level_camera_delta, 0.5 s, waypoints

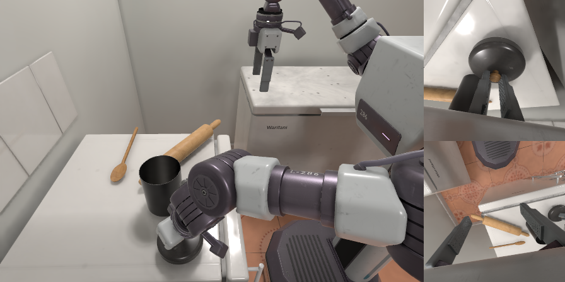R 142 272 631, 0 100 0, 3 0 -100, 104. L -74 511 290, -26 91 31, -77 0 -64, 20. Camera 563, 1 63 78, 100 -1 0

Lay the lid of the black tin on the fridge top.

R501500500500500500500 L501521500500500500480
